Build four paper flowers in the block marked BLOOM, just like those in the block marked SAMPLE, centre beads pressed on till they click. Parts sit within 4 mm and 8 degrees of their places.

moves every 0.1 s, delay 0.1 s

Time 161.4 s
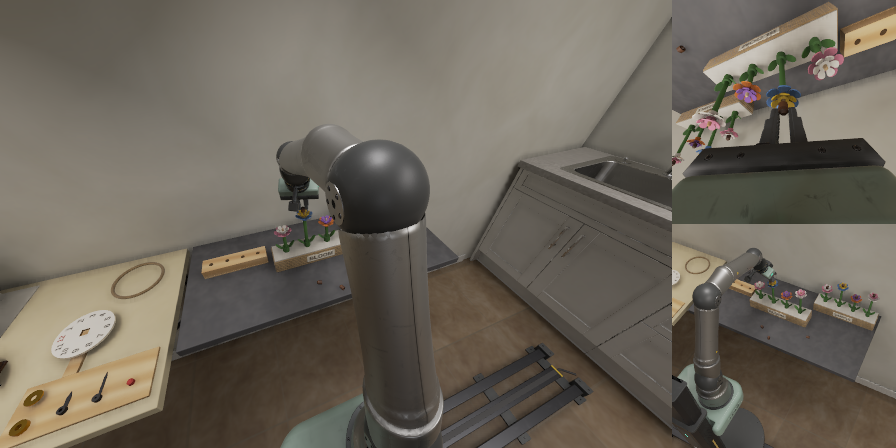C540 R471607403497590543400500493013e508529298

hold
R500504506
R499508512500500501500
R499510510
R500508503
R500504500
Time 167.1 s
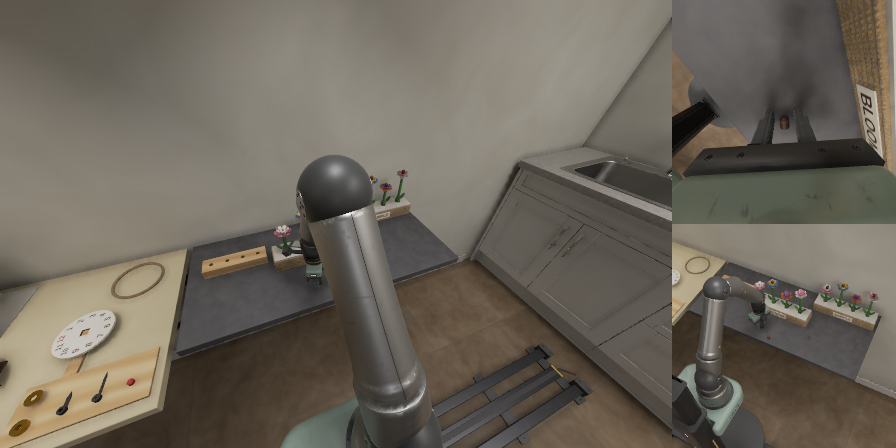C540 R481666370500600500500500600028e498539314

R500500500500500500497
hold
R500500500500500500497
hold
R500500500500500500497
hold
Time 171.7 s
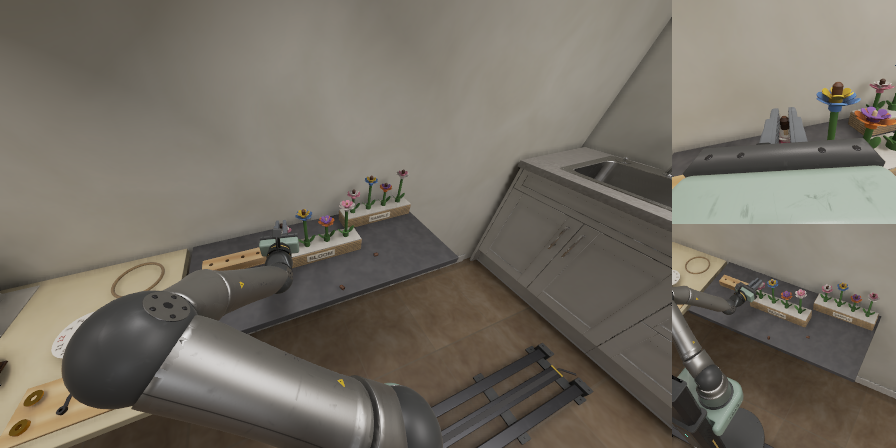C540 R452619398485500599599500515012e450558274

R500503500
R500501500
hold
hold
R500503500
R500507500e494508500
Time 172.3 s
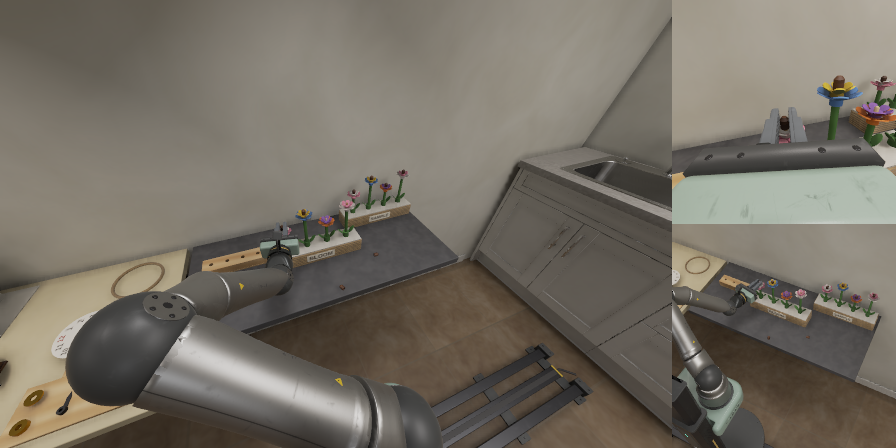C540 R452621398485500599599500515012e449559275

R500508500
R500510500
R500510500
hold
hold
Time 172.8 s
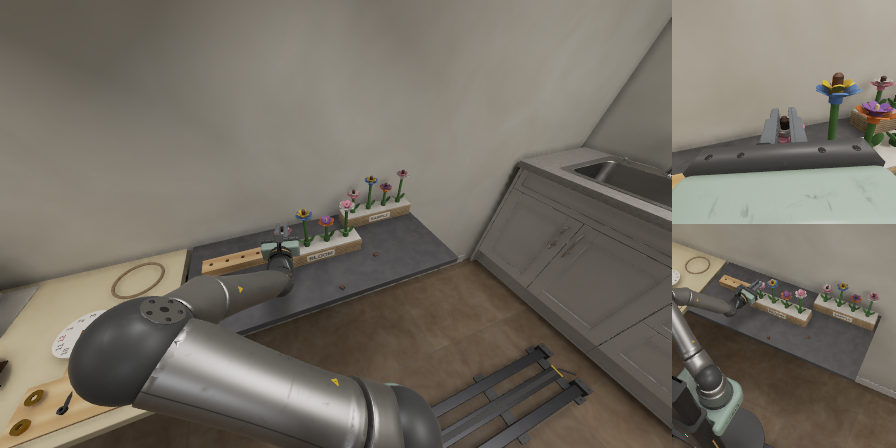C540 R452622399485497599599500515012e446563276

hold
R500505499
R500501499
hold
R499501500499500500513
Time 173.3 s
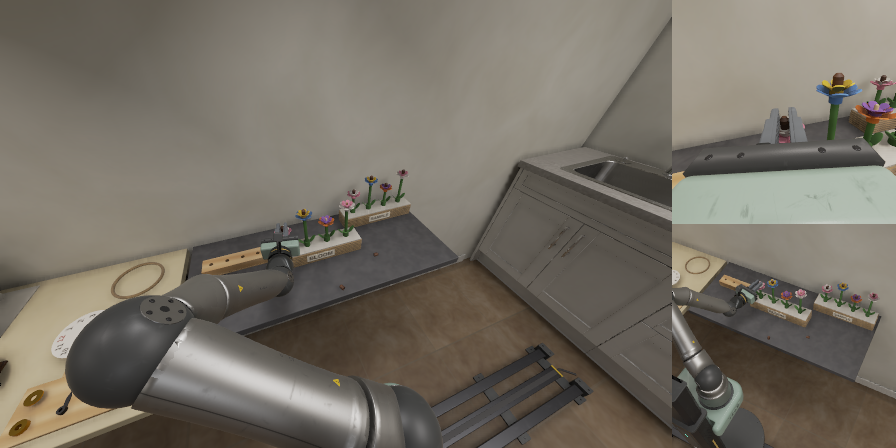C540 R452622398485499599599500515012e447561275

hold
R500501500
hold
R500498500
R500488500498500499500
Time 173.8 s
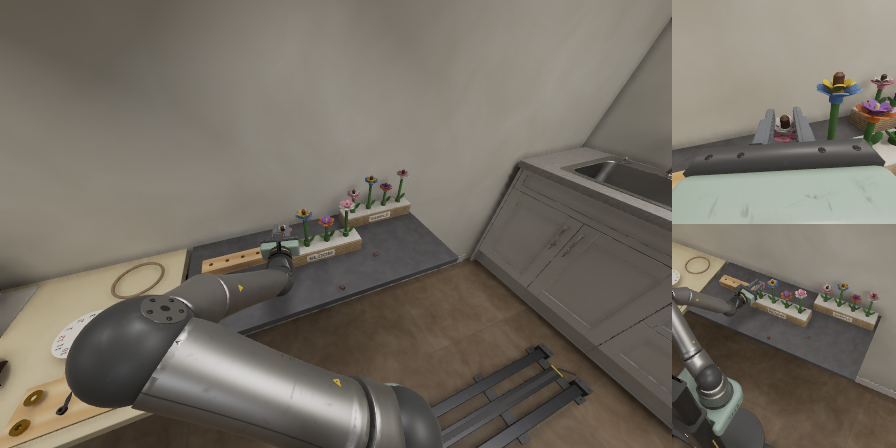C540 R452622398485500599599500515025e448561275

R502477499494500497500
R510473495489500493500
R519477491484499489500
R529491485479497487500
R536508481475496485500
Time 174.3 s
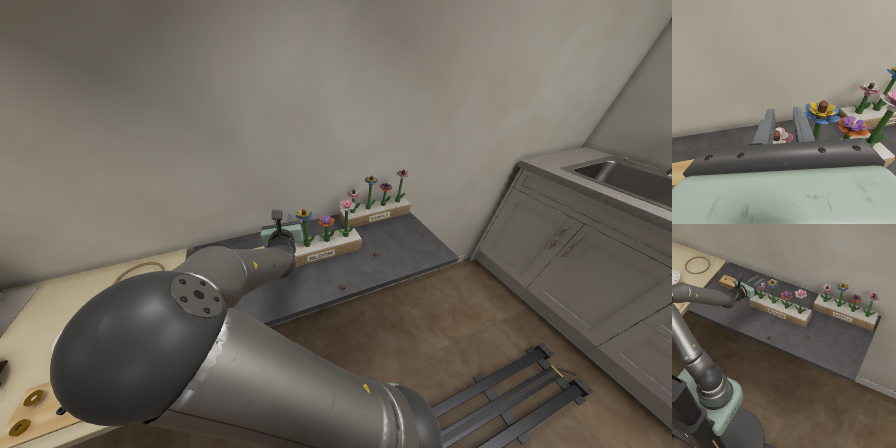C540 R458611395485521597598491517025e464544269

R537520480473495484500
R534525480472494484500
R533528480472493484500
R532529480472491485503
R529527482474491487500
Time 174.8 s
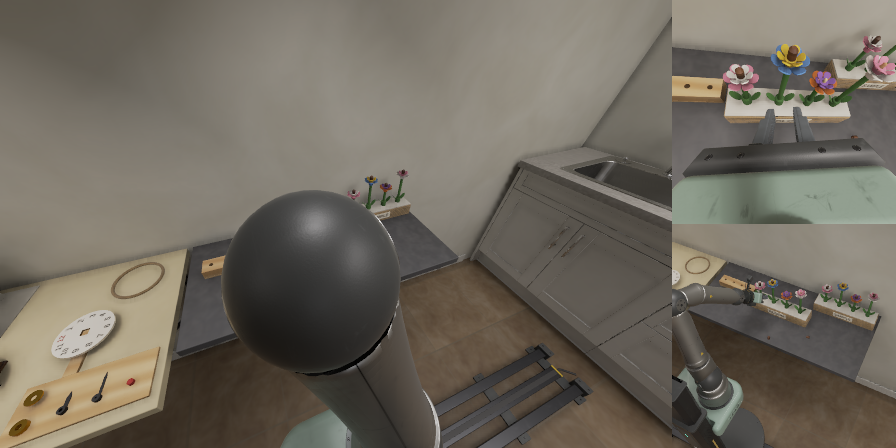C540 R477623384489570571589476538025e495527271

R526524484476492490500e517498521
R524525483475491491500e501503520
R526529480473489491500e491507526
R529533479473488492500e485510531
R529534479475489494500e482512534
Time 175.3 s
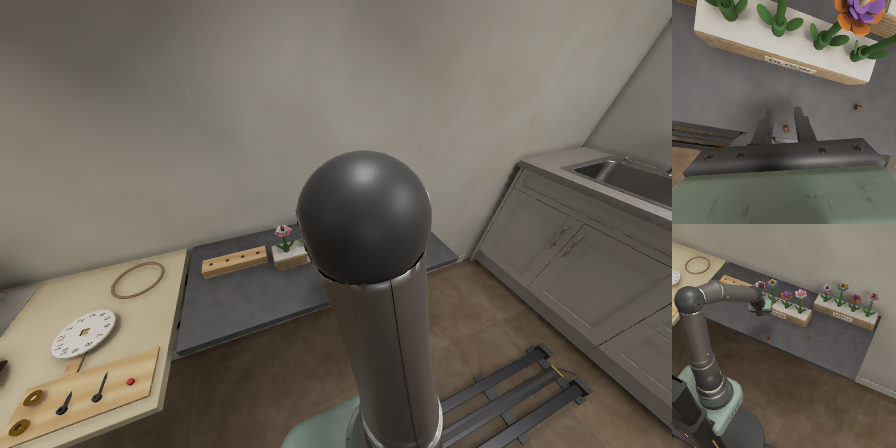C540 R492638374496596528575485564028e503527284

R525530483480491496500
R517523489486494497500
R510516494492497498500
R504507497
hold
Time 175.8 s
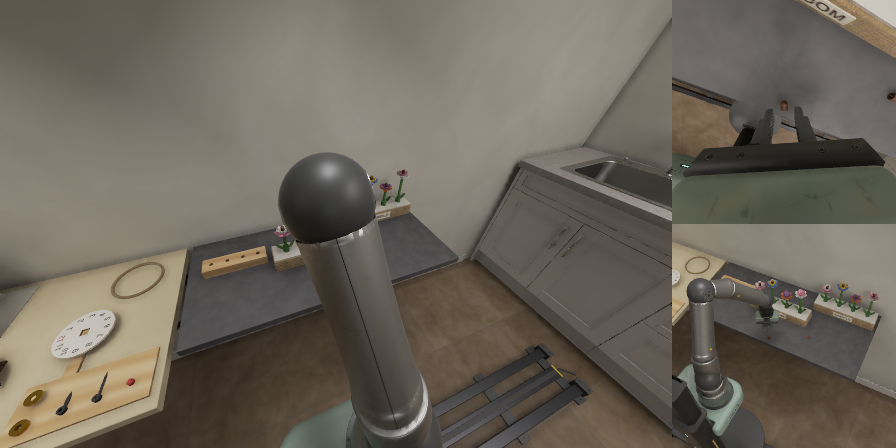C540 R502651367500600500566500575028e496533299

hold
hold
hold
R500511500500502500500
R500522500500504500500
R500528501500504500500
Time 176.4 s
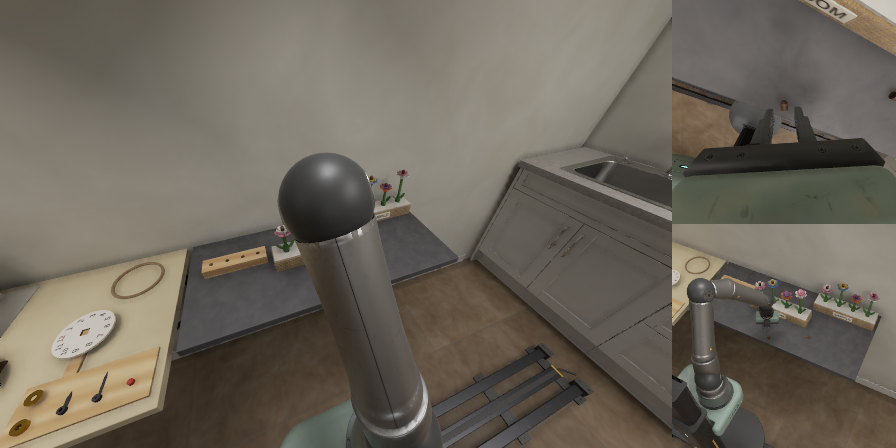C540 R502653367500600500567500574028e495533300

R500528501500503500500
R500523500500502500500
R500515500
R500506500
hold
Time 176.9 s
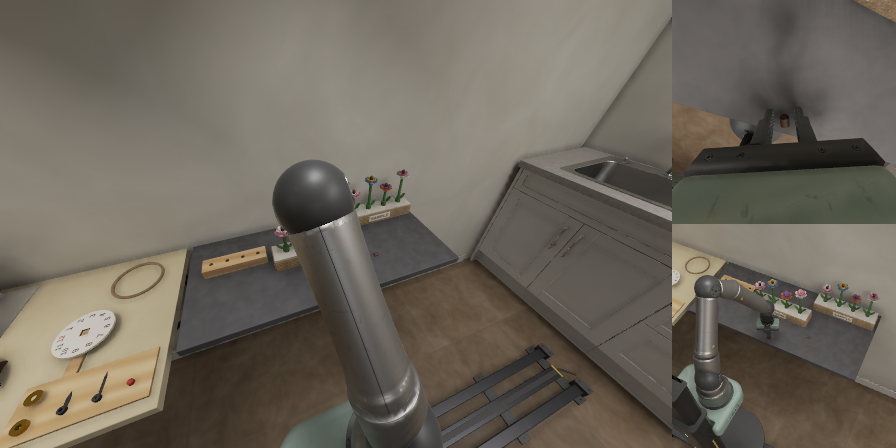C540 R502666367500600500571500570028e491539309

hold
R500500500500500500497
hold
hold
R500500500500500500497
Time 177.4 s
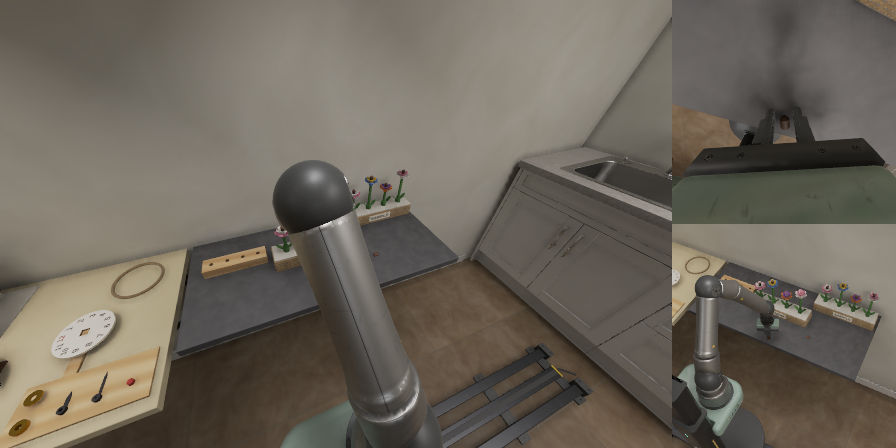C540 R502666367500600500571500570025e491539309

hold
R500500500500500500497
hold
R500500500500500500497
hold
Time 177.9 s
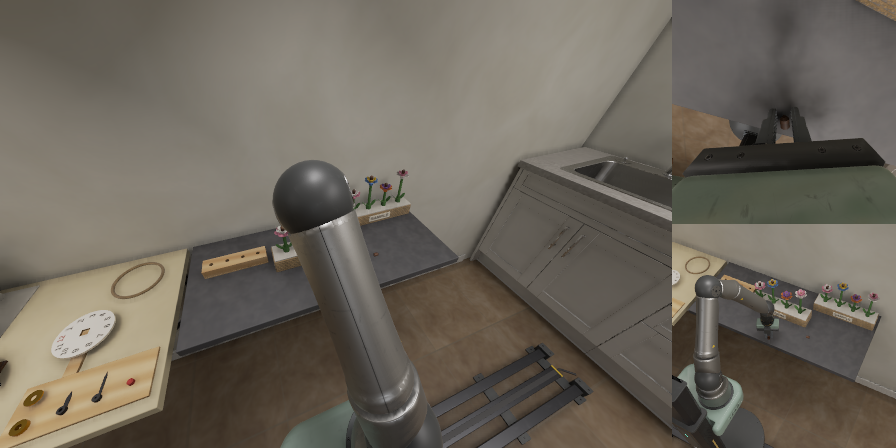C540 R502666367500600500571500570016e491539309

R500500500500500500497
hold
R500500500500500500497
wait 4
R500489502504502500493
R499478506508504500493
